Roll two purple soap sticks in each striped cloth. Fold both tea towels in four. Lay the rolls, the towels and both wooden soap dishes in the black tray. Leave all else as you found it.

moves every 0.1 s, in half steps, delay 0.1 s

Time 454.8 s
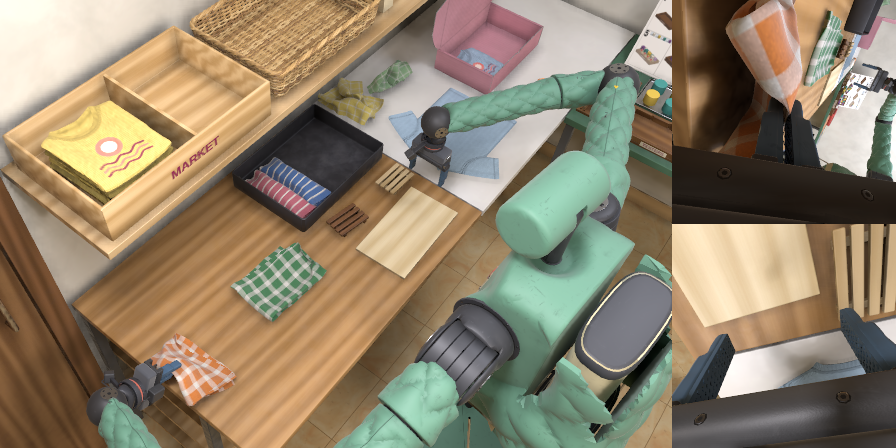C552 R579892600501600499424501565095e702816618 L416899446554549569530413538004e472848319

L522448524473498522500
L522446527473498522500
L524444529473498522500
L527446529473498522500
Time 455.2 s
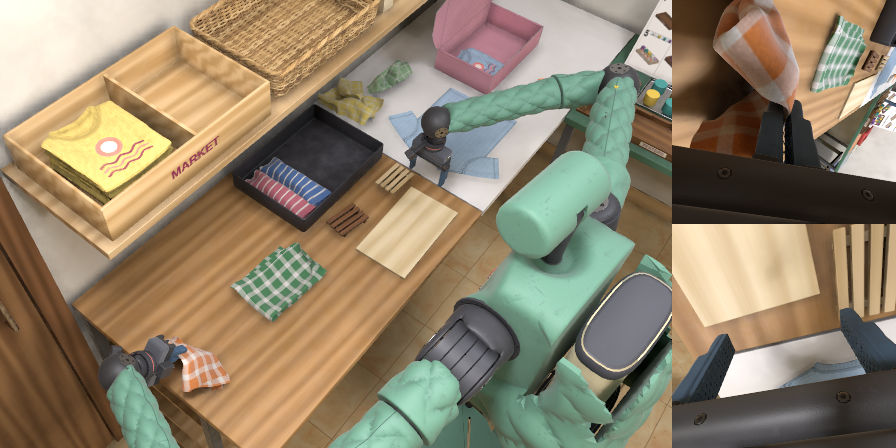C552 R579892600501600499424501565095e702816618 L420889451544568558541427554004e470835317

L526448531475496520500
L526450531476492516500
L527450535479490513500
L526450539483488512500
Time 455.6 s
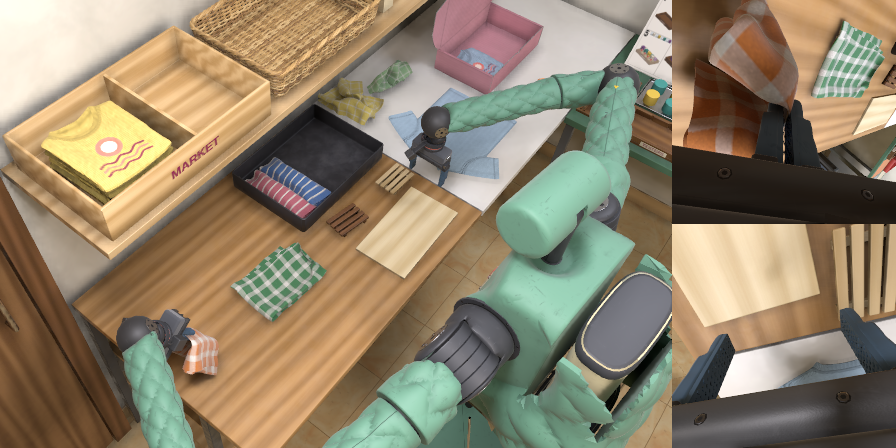C552 R579892600501600499424501565095e702816618 L425879457532583546547444568004e467832319

L526454542485486510500
L527454546483486512500
L528456549483486512500
L527460546485488510500
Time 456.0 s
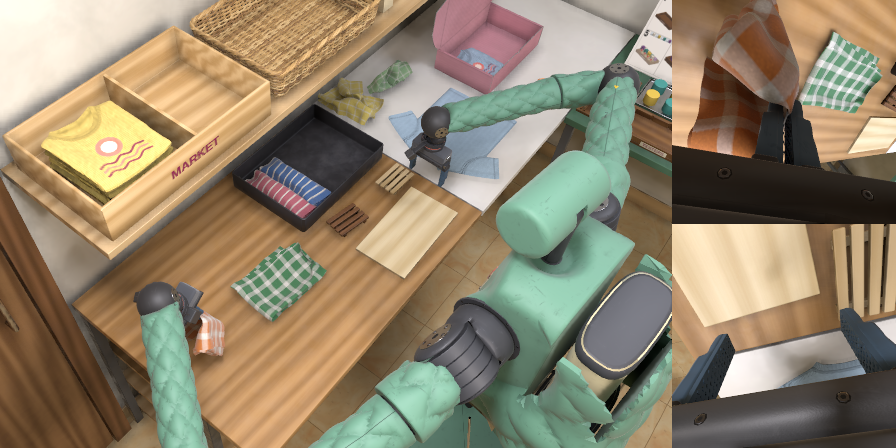C552 R579892600501600499424501565095e702816618 L430870467522590538544456578004e462837326

L517472531489492506500
hold
hold
hold
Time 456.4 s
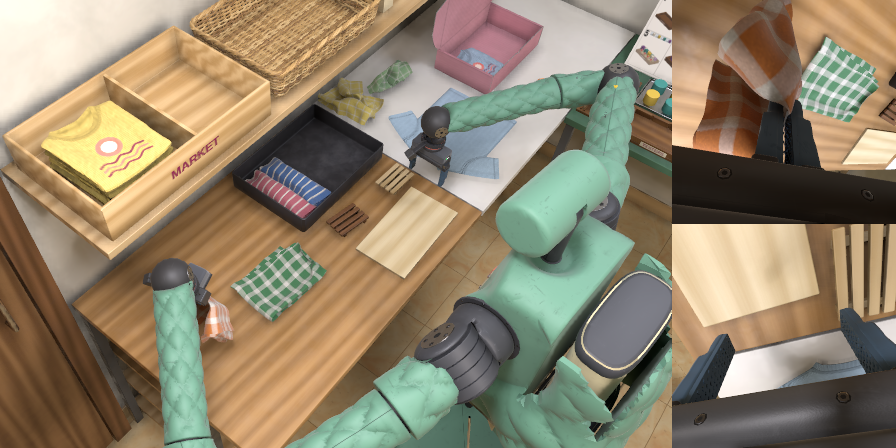C552 R579892600501600499424501564095e702816618 L432866472516593533542463583004e458841335

hold
hold
L501500499
hold
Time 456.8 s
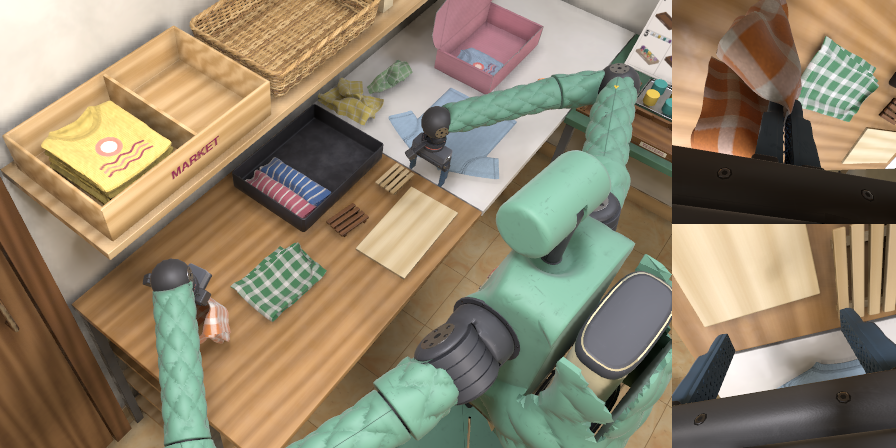C552 R580892600500600499424501565095e703816618 L432866472517593533542463583004e458841335

L501498496
hold
hold
hold
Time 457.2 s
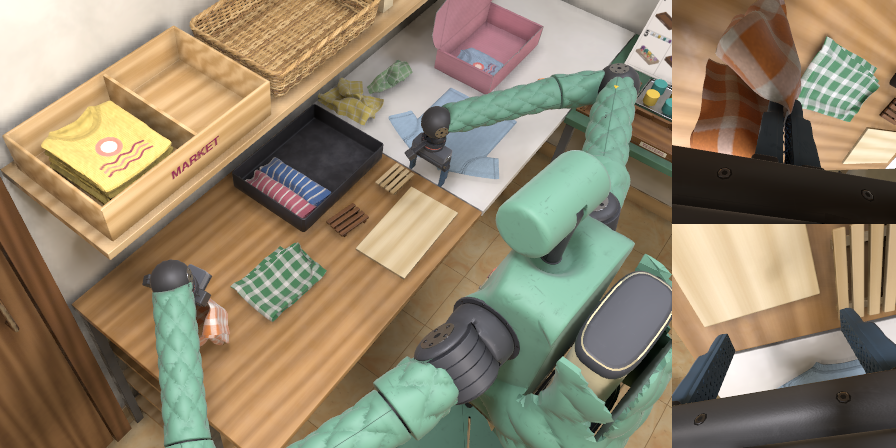C552 R580892600500600499424501565095e703816618 L432866471517593533542463583004e458841334

hold
hold
hold
hold
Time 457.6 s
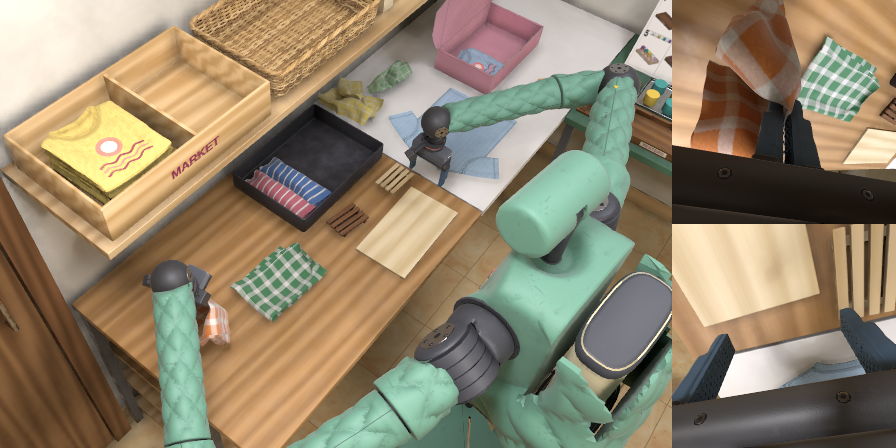C552 R579892600501600499424501565095e703816618 L432866471517593533542463583004e458841334

hold
hold
hold
hold
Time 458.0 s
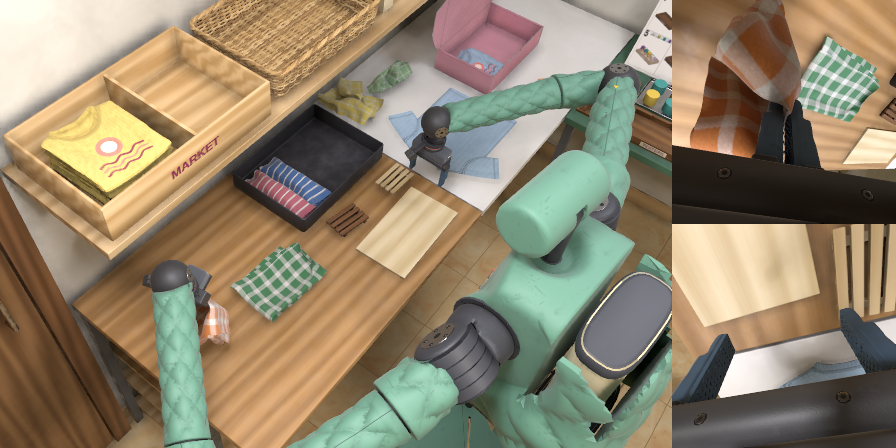C552 R579892600500600499424501565095e703816618 L432866471517593533542463583004e458841334

hold
hold
hold
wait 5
L524494529497512503500
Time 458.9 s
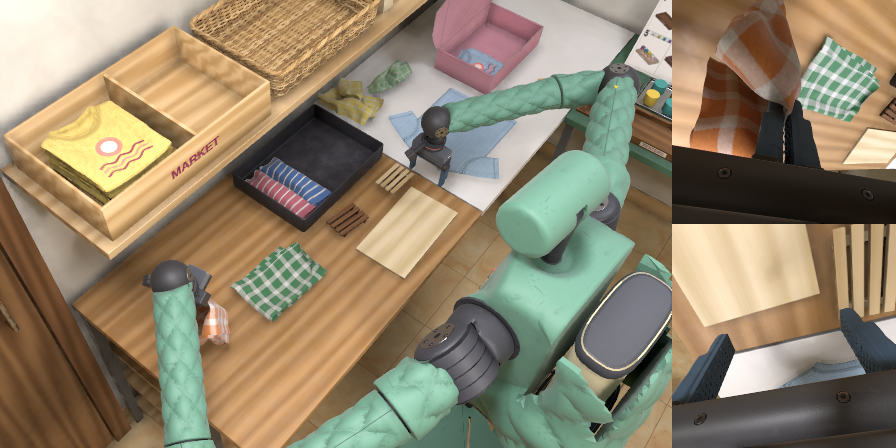C552 R580892600500600499424501565095e703816618 L432866471517593533542463583004e458841334

L545490560494526506500
L556488580493534507500
L553488577493532507500
L556488574494532509500
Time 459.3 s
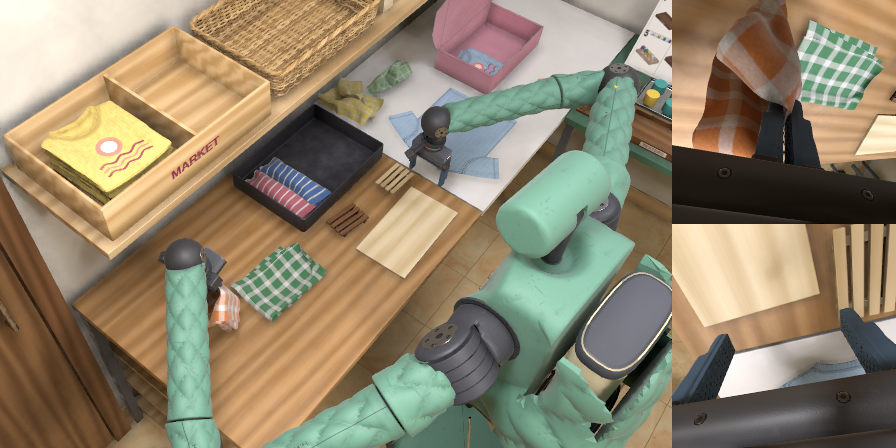C552 R579892600501600499424501565095e702816618 L440865483519595527557468575004e454849347

L558488573494532509500
L556488574493534507500
L555490576493534507500e470502611
L553492574494532506500e467476599
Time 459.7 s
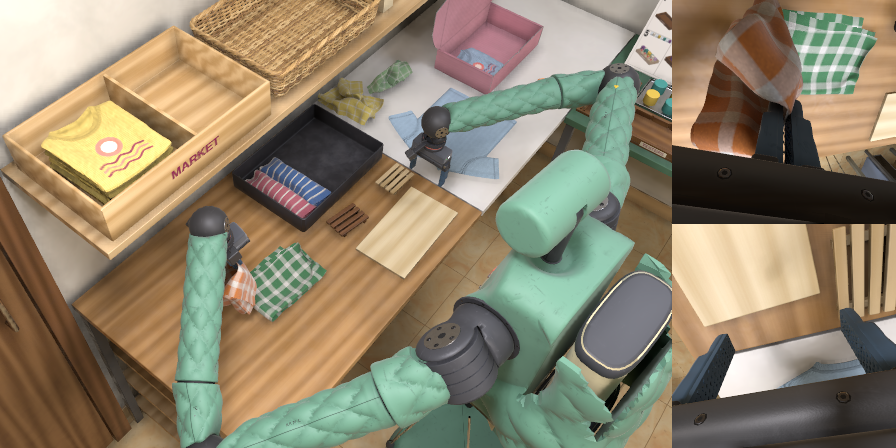C552 R580892600500600499424501565095e703816618 L451863499519597518574474561004e448855369

L553492574493532507500e464454594
L552492573493532507500e472464601
L553490574496534507500e476460602
L553494574497532506500e483468601
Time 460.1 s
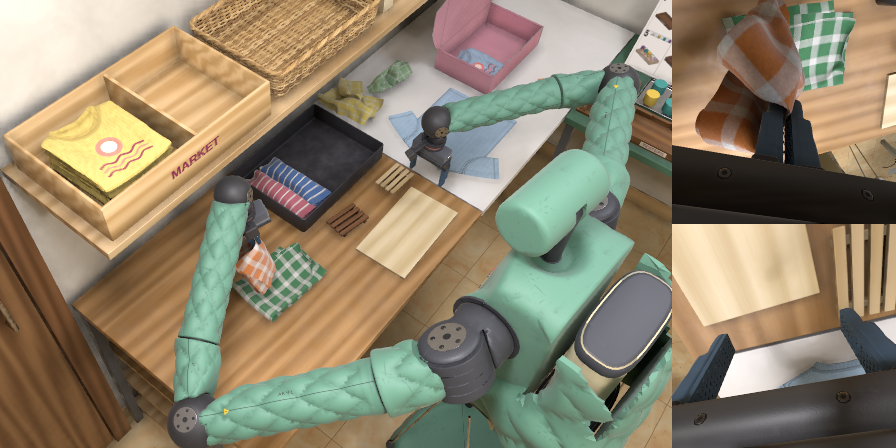C552 R580892600500600499424501565095e703816618 L462862515517598509588481544004e442848388

L552494573499530507500e484458594
L556494577502528507500e491468601
L555494576502528507500e500486603
L556496577500528506500e506494606
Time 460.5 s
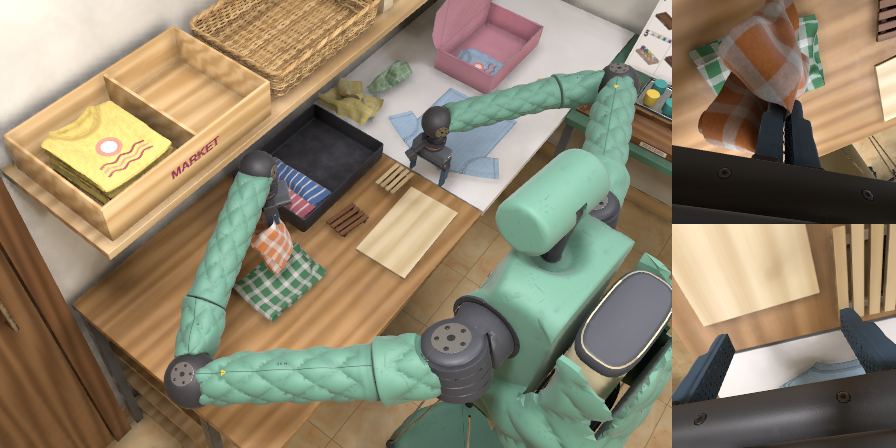C552 R580892600500600499424501565095e703816618 L473862531513599505596486524004e438840407

L558494578500528506500e504468605
L559494580502528507500e508464606
L556494577502528507500e514476600
L556496577503528506500
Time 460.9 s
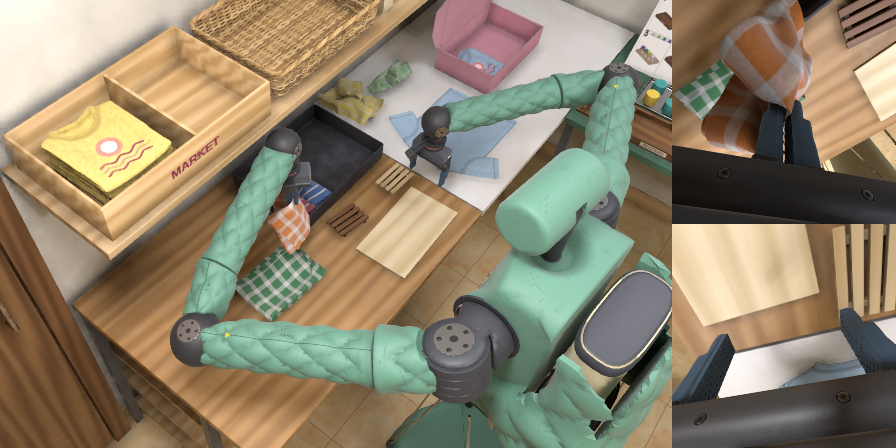C552 R580892600500600499424501565095e703816618 L484861548509600502599490504004e439834427

L555494578503530506500
L550494574502528507500
L550496574502528507500
L545496572502528507500
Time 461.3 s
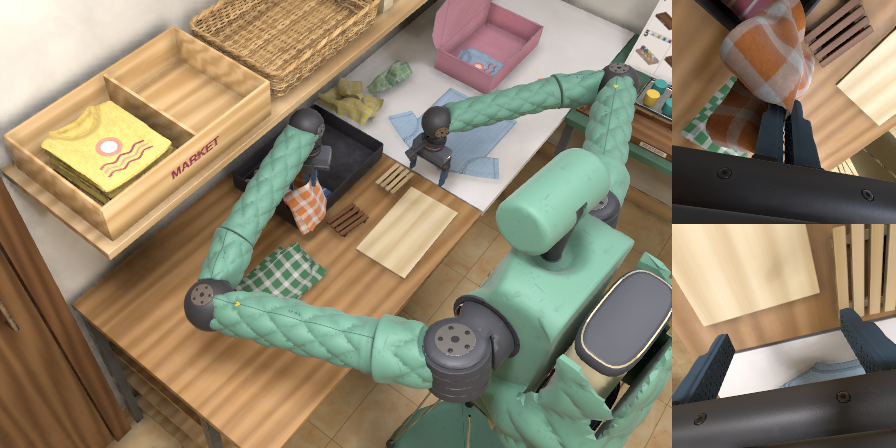C552 R580892600500600499424501565095e703816618 L495861564505600501599495484004e444832447

L543496570500528506500
L539496569502528507500
L536496569502524507500
L531496569504518507500e538484573
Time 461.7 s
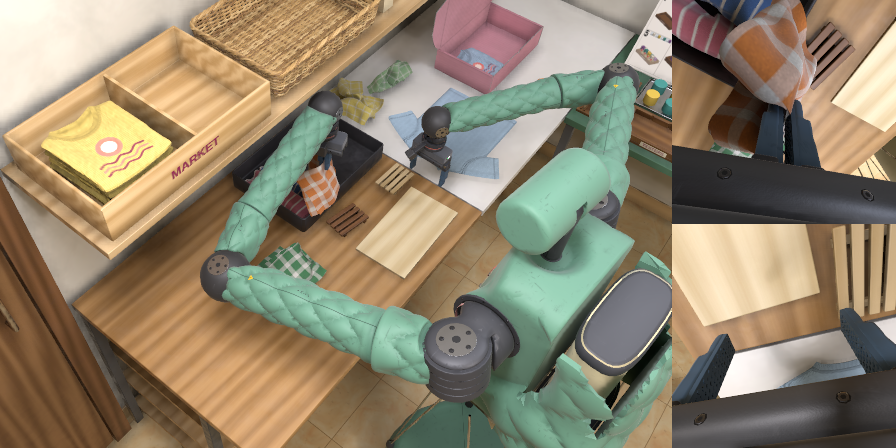C552 R580892600500600499424501565095e703816618 L504861579501600500594499465004e451830464

L529496573504514507500e541482573
L526498573504510507500
L526498576504510507500
L525498580506510508500
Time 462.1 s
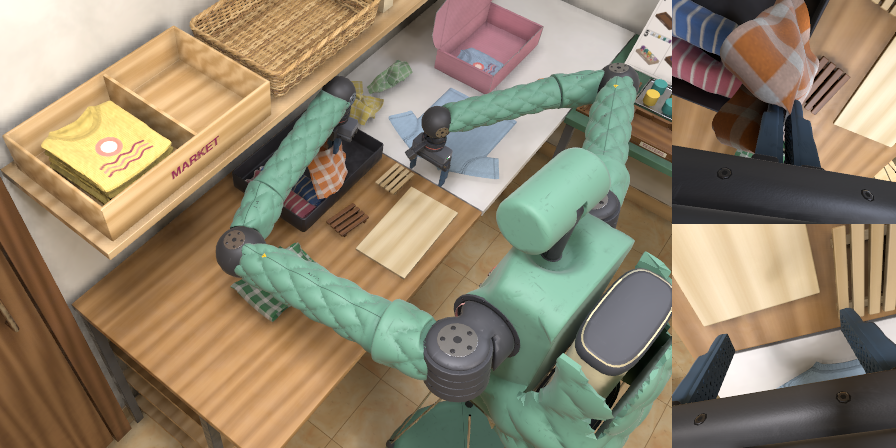C552 R580892600500600499424501565095e702816618 L510861595497600502590504456004e458826478

L521498582507510507500
L517500580506510506500
L511500578506510506500
L505500572506510508500
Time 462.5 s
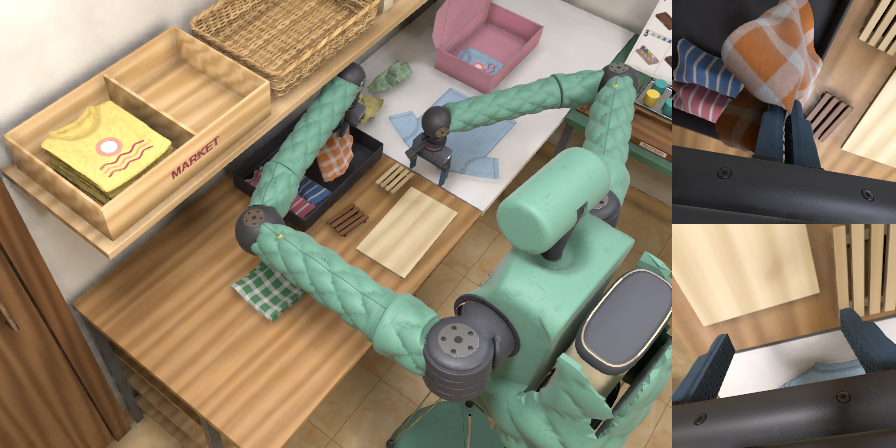C552 R580892600500600499424501565095e702816618 L514862612493600505586509450004e468824492

L500500569506510508500e553484557
L494500561504510507500e549482550
L488500555506510506500
L479502547507508507500
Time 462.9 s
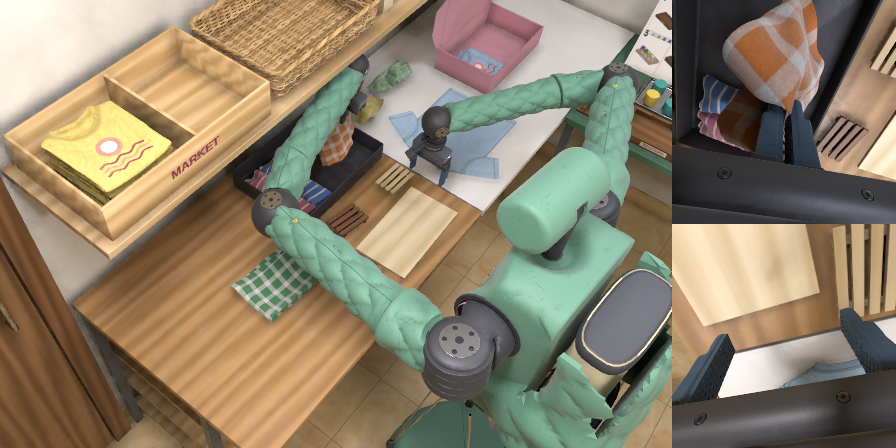C552 R580892600500600499424501565095e702816619 L513863626488599508581515444004e476820501

L471502539507506507500
L464502534506504506500
L459504533504502504500e533512526
L457508533503500506500e537514528
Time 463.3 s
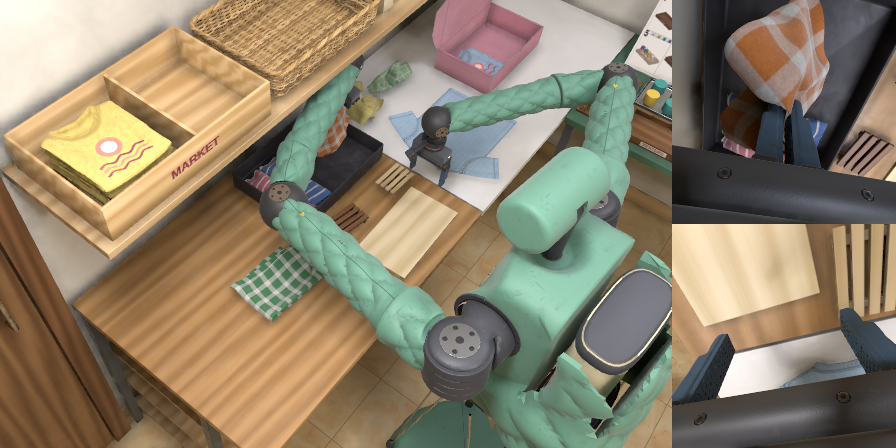C552 R580892600500600499424501565095e702816619 L507864635485598512578520441004e481818505

L457510533503500506500
L458508535504500504500
L457510533504500504500
L459510530504500504500
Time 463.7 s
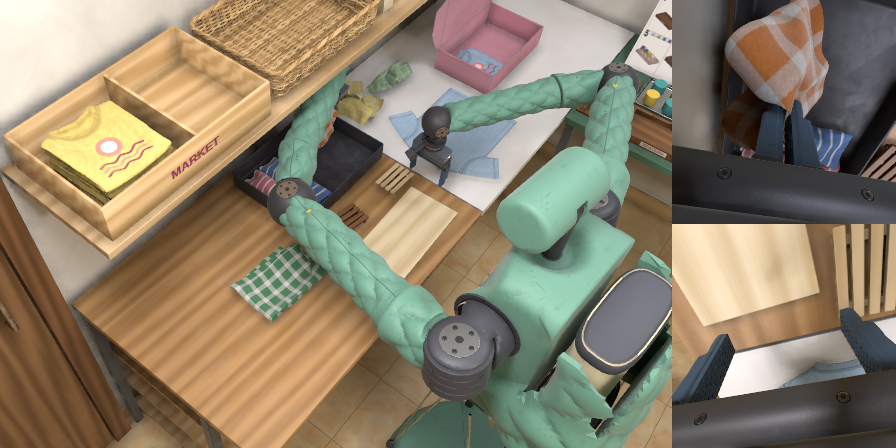C552 R580892600500600499424501565095e702816619 L498867643482597514578523441004e485820509

L462510527504500504500
L466510523504500504500
L471508519504500504500
L479508516
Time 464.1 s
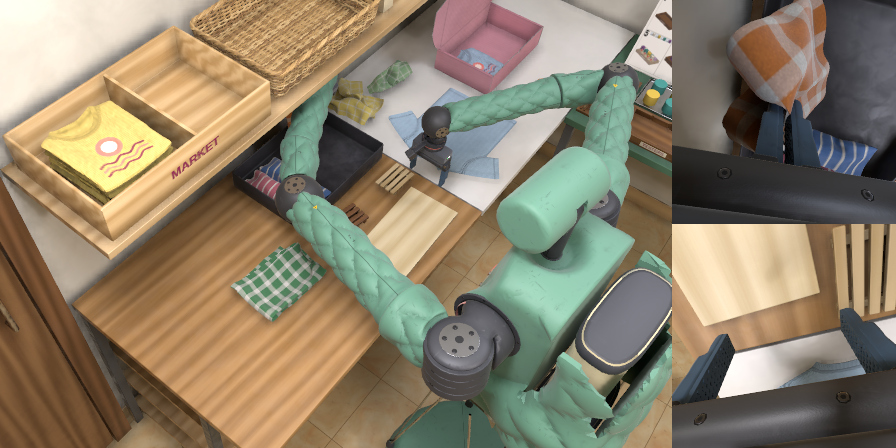C552 R580892600500600499424501565095e702816619 L491870649479597516577526442004e489820512

L482506510
L485506507
L487504507
L494502503
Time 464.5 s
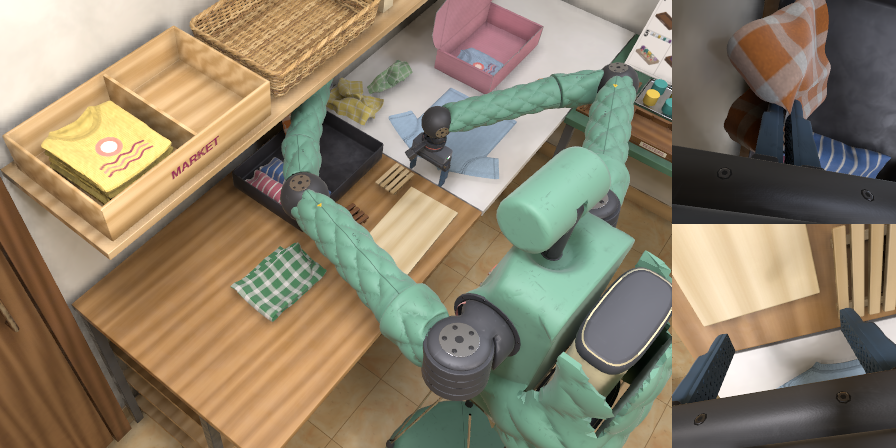C552 R580892600500600499424501565095e702816619 L487872652479596517577527442004e492820514

L499500499
hold
hold
hold
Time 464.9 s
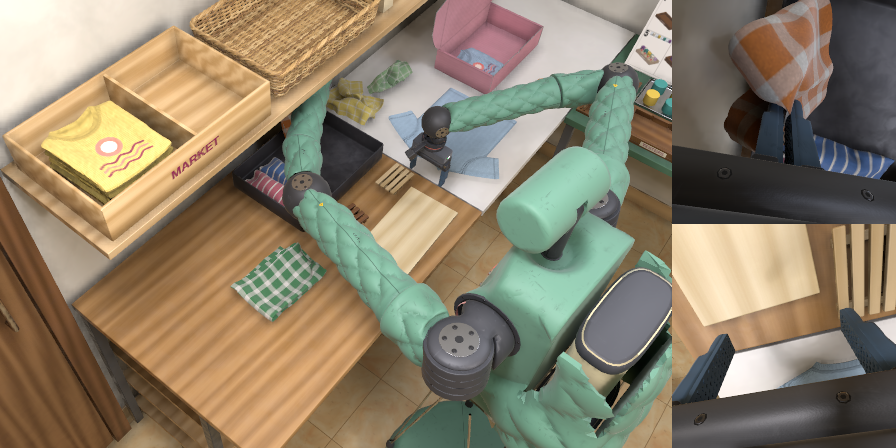C552 R580892600500600499424501565095e702816619 L486872653479596517577527442004e494820515

hold
hold
hold
hold
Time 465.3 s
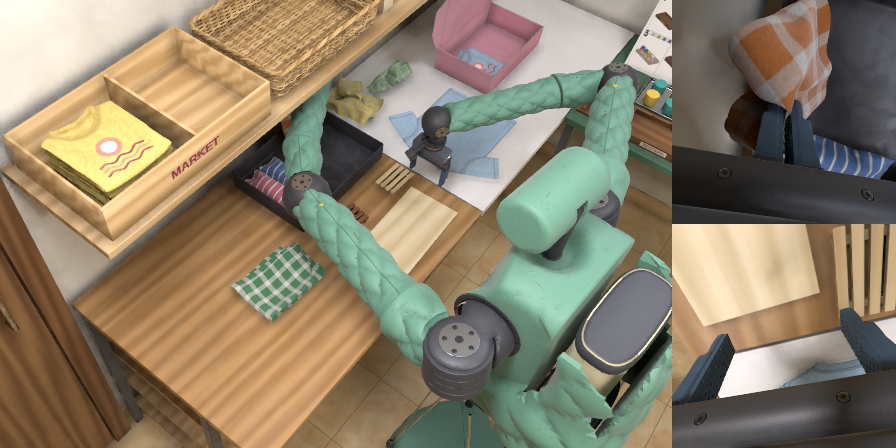C552 R580892600500600499424501565095e702816619 L486872653479596517577527442004e494820515

hold
hold
hold
hold
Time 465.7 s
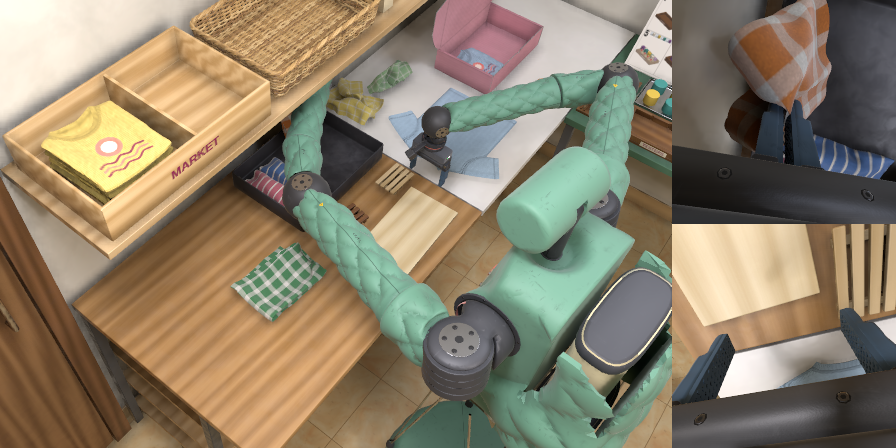C552 R580892600500600499424501565095e702816619 L486872653479596517577527442004e494820515

hold
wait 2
L493504499
L484512502
L484520502500502503500
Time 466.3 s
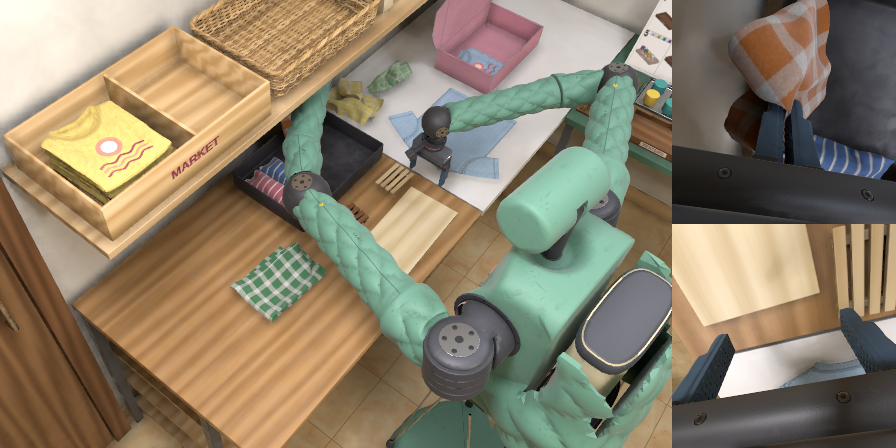C552 R580892600500600499424501565095e702816619 L486873653479596517577527442004e494821515

L489520500
L494520497
L497522494
L503524491501500501500e527512518
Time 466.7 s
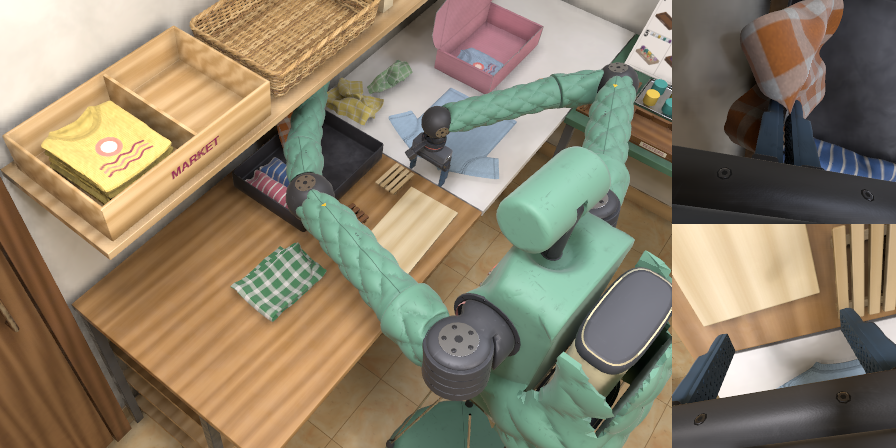C552 R580892600500600499424501565095e702816619 L483878654478596517576528441004e496823516

L508524489
L511522489501500501500
L514526486501500501500
L514526486503500503500
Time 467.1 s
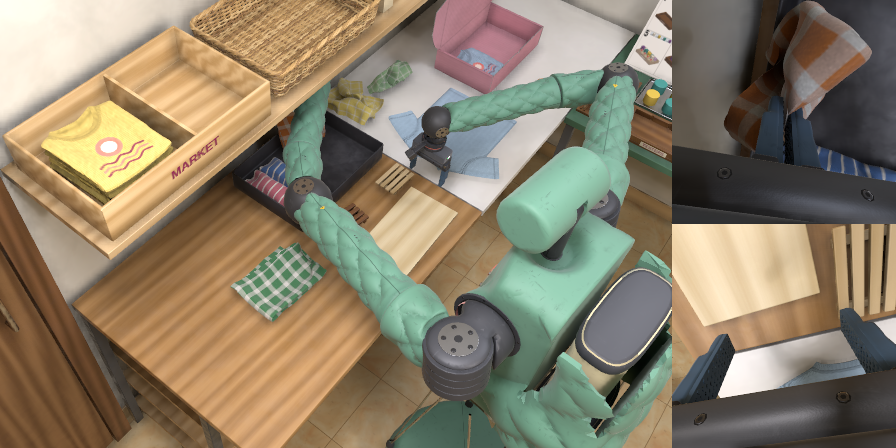C552 R580892600500600499424501565095e702816619 L484883653477596517576529442004e494825515

L514524483504500504500
L515522484504500504500
L518524481504500504500
L521524481503500506500
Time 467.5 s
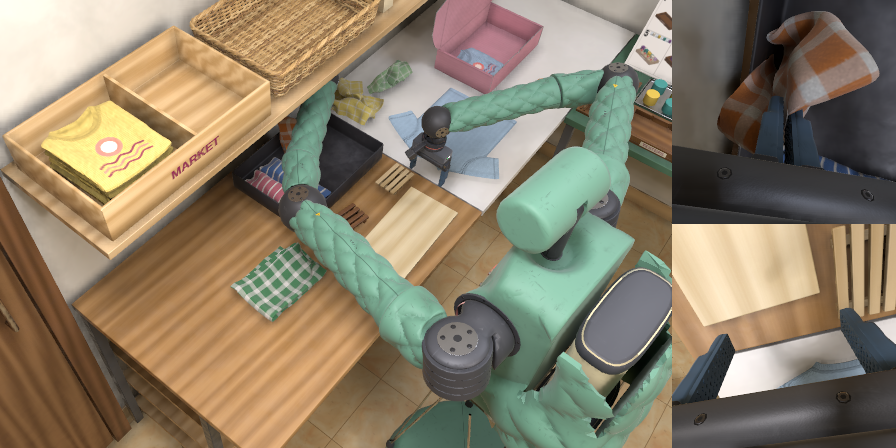C552 R580892600500600499424501565095e702816619 L487889650474595520575532442004e491829512

L521522481504500507500
L520520483506500506500
L518522481506500506500
L520522480504500507500e506514500
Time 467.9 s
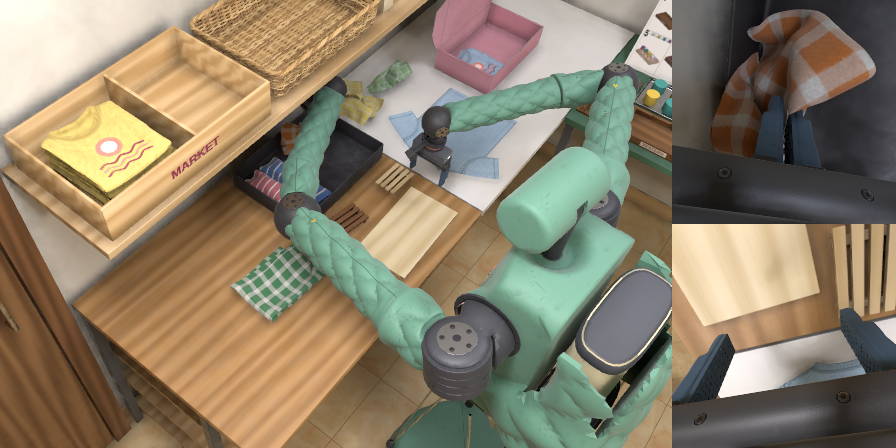C552 R580892600500600499424501565095e702816619 L491895647470593522574537444004e488833509

L522522480504500507500
L522520480506500506500
L522520480506500506500
L521520481504500507500
